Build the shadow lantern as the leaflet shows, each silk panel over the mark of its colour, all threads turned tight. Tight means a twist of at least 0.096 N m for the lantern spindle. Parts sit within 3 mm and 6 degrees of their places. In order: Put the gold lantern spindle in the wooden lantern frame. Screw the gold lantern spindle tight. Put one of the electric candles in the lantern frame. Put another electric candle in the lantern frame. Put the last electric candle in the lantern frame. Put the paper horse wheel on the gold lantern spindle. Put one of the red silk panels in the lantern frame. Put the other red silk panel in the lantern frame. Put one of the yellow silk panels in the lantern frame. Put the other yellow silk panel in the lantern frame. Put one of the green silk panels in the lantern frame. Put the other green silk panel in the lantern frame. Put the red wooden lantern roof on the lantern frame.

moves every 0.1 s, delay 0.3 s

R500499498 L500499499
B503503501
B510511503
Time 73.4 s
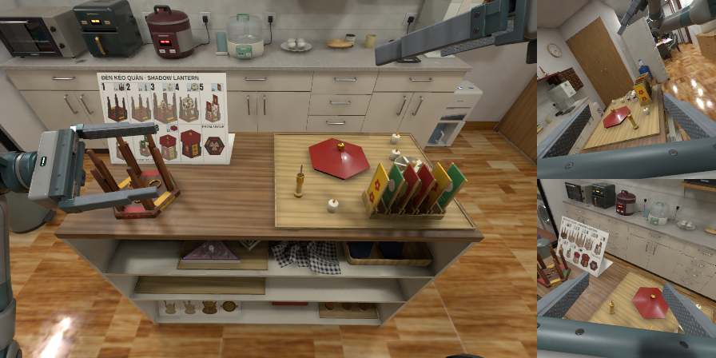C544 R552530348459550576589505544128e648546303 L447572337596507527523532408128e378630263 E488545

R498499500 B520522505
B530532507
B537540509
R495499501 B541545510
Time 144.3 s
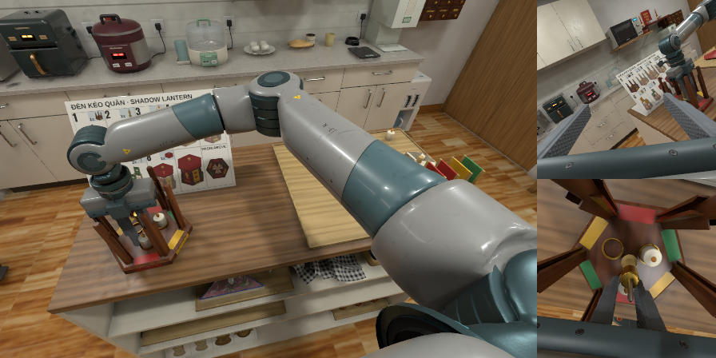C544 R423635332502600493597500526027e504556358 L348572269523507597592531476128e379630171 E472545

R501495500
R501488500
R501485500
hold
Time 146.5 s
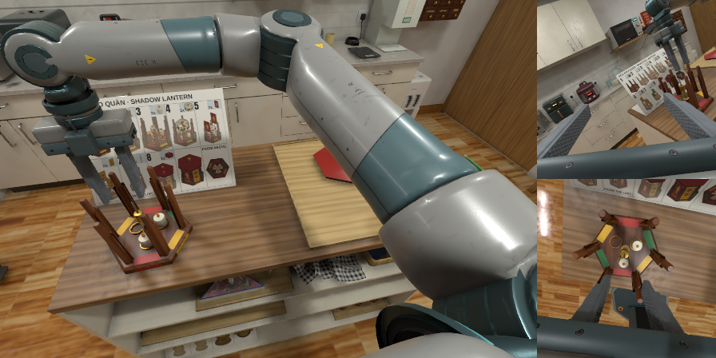C544 R428591335501600495597500524056e510530358 L348572269524507597592531476128e380630171 E472545

R566506539503503500500
R566509538503503500500
R566511538503503500500
R566512538503502500500e566508506
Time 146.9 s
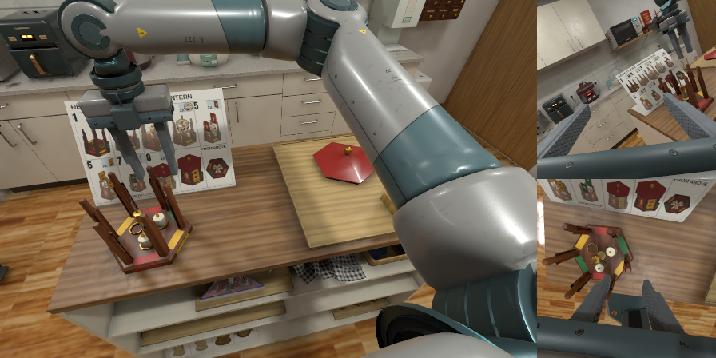C544 R446589347501600499598500521056e530529364 L348572268524507597592531475128e379630171 E472545

R566512538503502500500
R566511539503503500500
R566511538503503499500
R566511538503503499500
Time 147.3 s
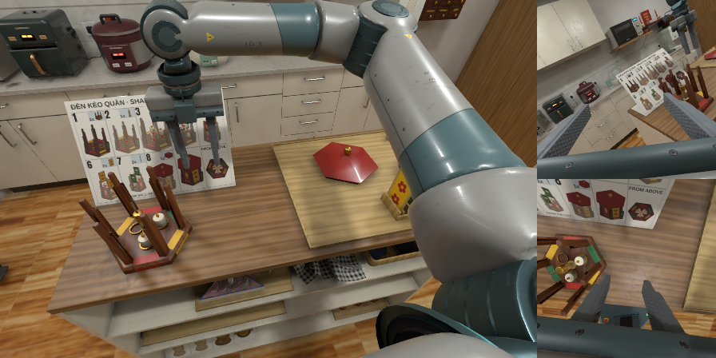C544 R466593359500600502598500518056e551531367 L348572268524507597592531475128e379630171 E472545

R566511538503503500500
R566511538503503500500
R566511539503503500500e558511486
R566511539504503500500
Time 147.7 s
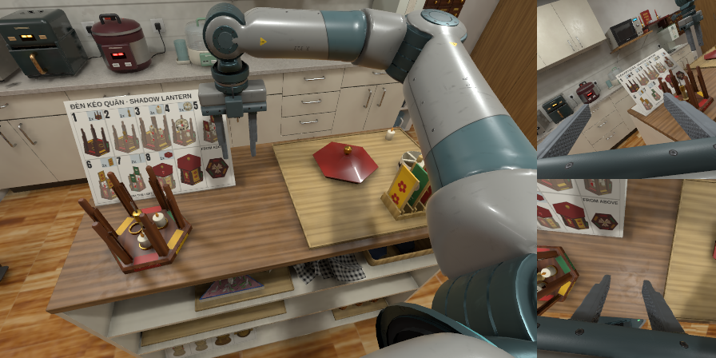C544 R486596371500600505599499515056e571535365 L347572268524507597592531475128e379630171 E472545

R565511539
R566511538504502500500
R565511538504503500500
R566511538504503500500
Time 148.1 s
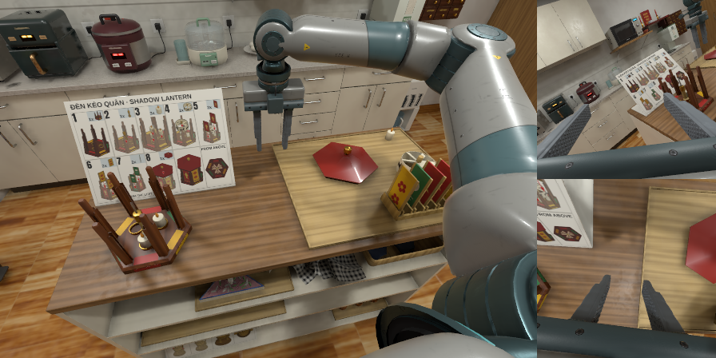C544 R506600384500600508599499512056e590539361 L347572268524507597592531475128e379630171 E472545

R565510538504503500500e539509479
R566510539503503500500e536508479
R565511538503503500500e533506479
R565511539504503500500
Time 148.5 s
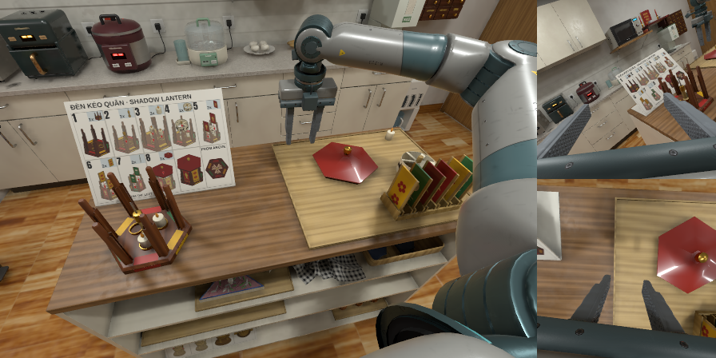C544 R526604396500599512600499509056e604544354 L347572268524507597592531475128e379630171 E472545

R565511538504503500500
R566510538504503499500
R566510538504503499500
R566511538504503500500
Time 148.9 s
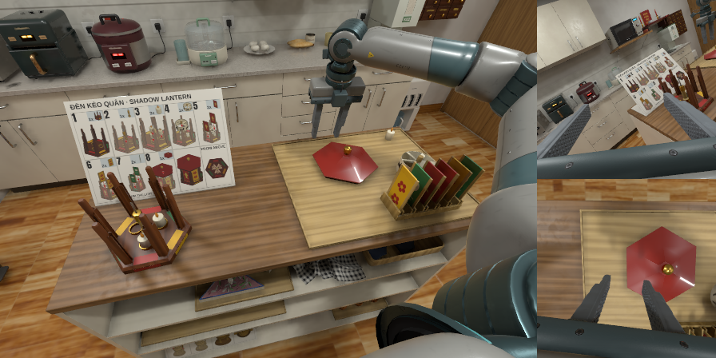C544 R546607408500599515600499506056e614545347 L347572268524507597592531475128e378630171 E472545

R565511539504502500500
R565511538504502500500
R565511538504503500500
R565510538504503500500e503502497
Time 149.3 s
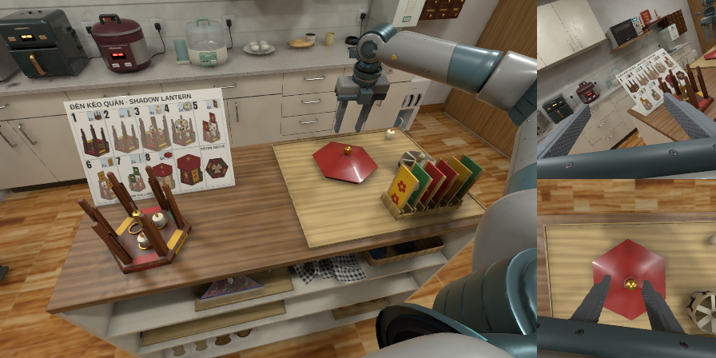C544 R566611421500598518600499503056e620548343 L347572269524507597592531475128e378630171 E472545

R565510538504503500500
R565510538504503499500
R565511538504503499500
R563511538504503499500
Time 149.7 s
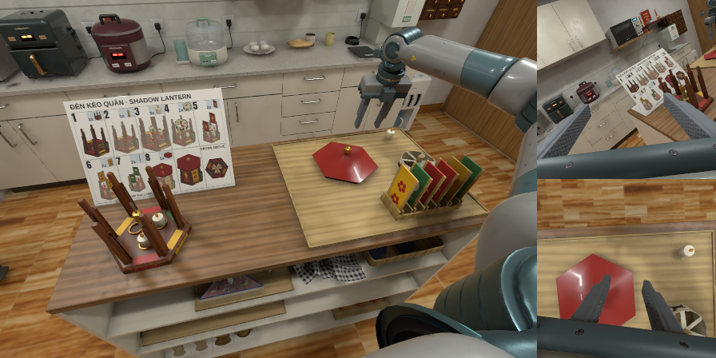C544 R586615433500598521600500500056e622550341 L347572269523507597592531476128e378630171 E472545

R559513536505503500500
R553514532
R541515524504502499500
R528514517
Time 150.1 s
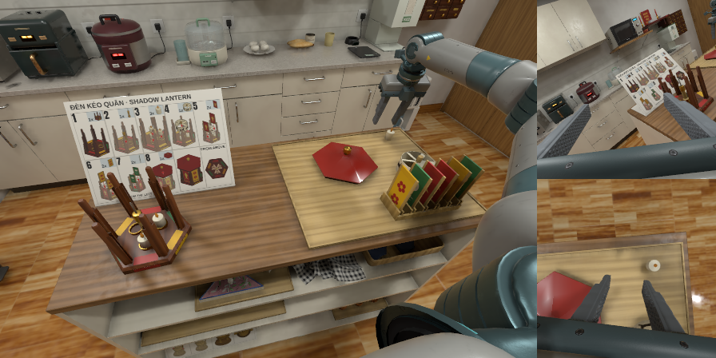C544 R606619445501597524600500497056e618552345 L347572269523507597592531476128e378630171 E472545

R515510509
hold
hold
hold
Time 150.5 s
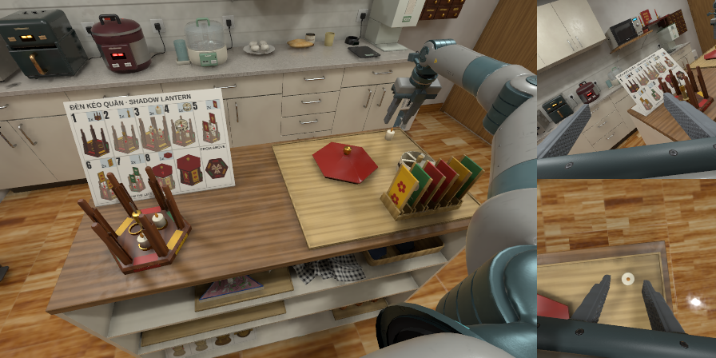C544 R617624452501596527600500496056e612554349 L347572268523507597592531475128e378630171 E472545

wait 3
R499498498
R498498498
hold
hold
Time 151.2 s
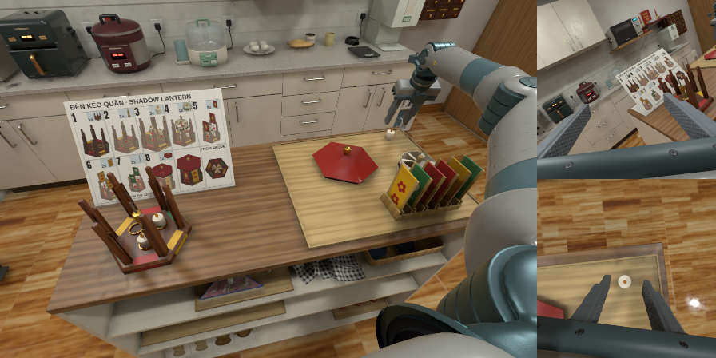C544 R618624452502596527600499496056e612554349 L347572268523507597592531475128e378630171 E472545

hold
R499503499500500501488
R499508499
R500516499
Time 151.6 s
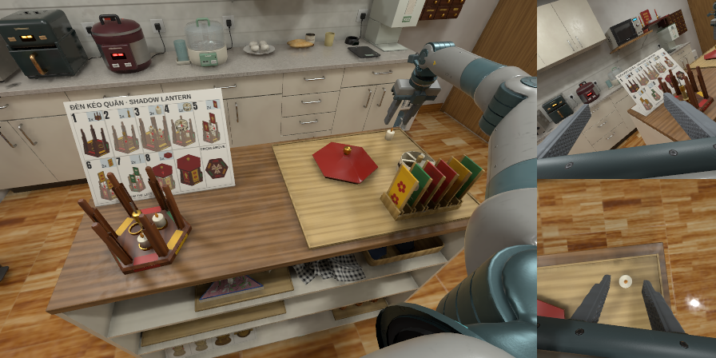C544 R617624452502596527600499495056e612554349 L347572268523507597592531475128e378630171 E472545

R500522499
R500527498
R500529498501501500500
R500525499
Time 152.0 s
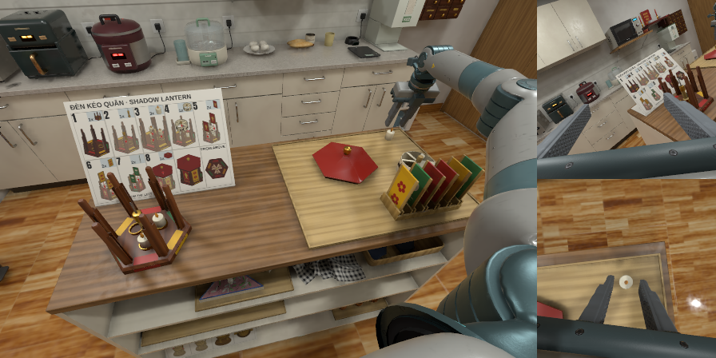C544 R617628452501596527600500496044e612556349 L347572268523507597592531475128e378630171 E472545

R500519499
R499511499500500500500
hold
hold
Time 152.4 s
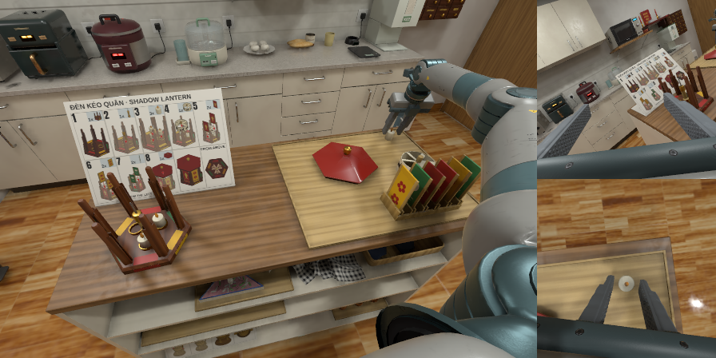C544 R617637452501596528600500495044e611560349 L347572268523507597592531475128e378630171 E472545

hold
hold
R500498498500500500479
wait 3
R500499499
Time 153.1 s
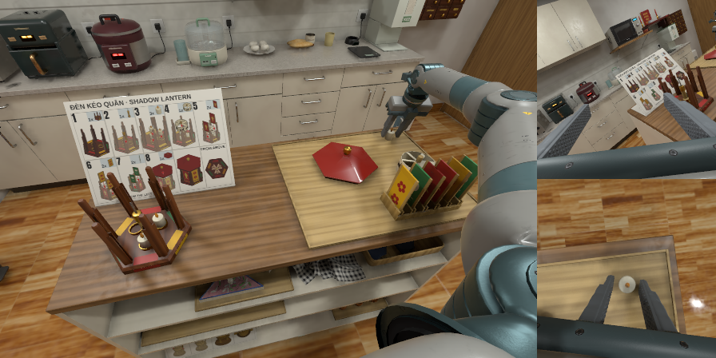C544 R617638452501596527600500495044e611561350 L347572268523507597592531475128e378630171 E472545

hold
hold
R500499499500500500495
hold
hold
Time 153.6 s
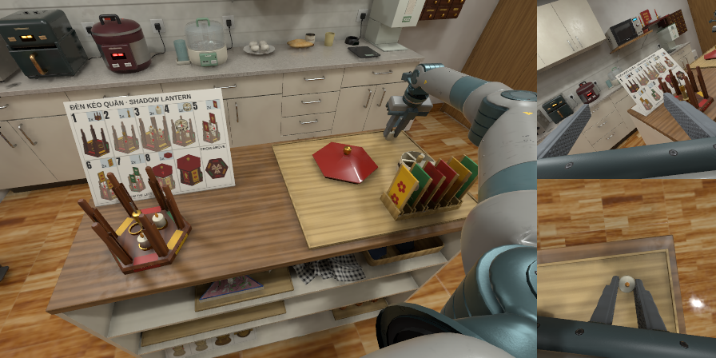C544 R617638452501596527600500495027e611561350 L347572268523507597592531476128e378630171 E472545

hold
R500491499
R498482498501499500500
R491468494501496500500
R481457489500492500500
R466455481500489500500e522478484 Le499500501
R452458474500487500500
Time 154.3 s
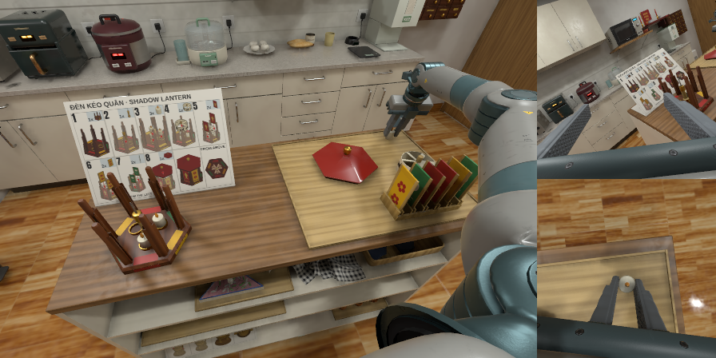C544 R617636452501596527600500495027e612559348 L347572268523507597592531475128e378630171 E472545

R442467468500487500500
R435475464499487501500
R432481463499487501500
R431484463499487501500
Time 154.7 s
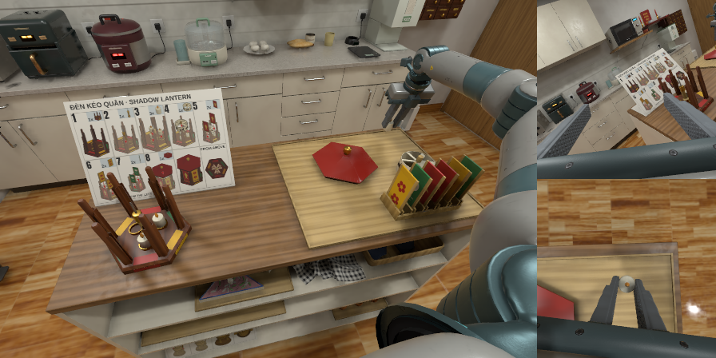C544 R607623447499596528600499507027e620553343 L347572268524507597592531475128e378630171 E472545

R430485462499488501500
R430486462499488501500
R430486462499488501500e495494504
R430486462499487501500e492492507
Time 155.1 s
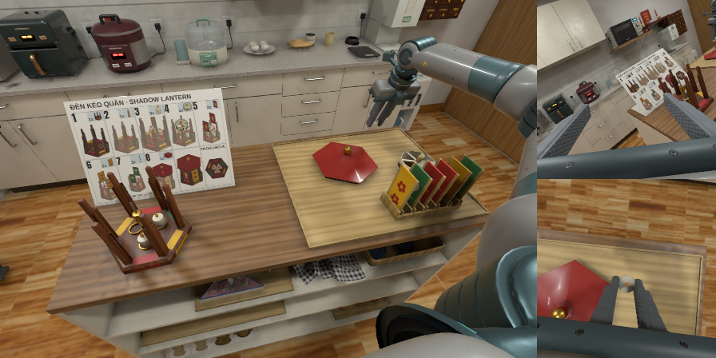C544 R586617436495596528598499520027e624551339 L347572269524507597592531475128e378630171 E472545

R430486462499487500500
R430486462499488500500
R430486462499488500500
R431486462499488501500
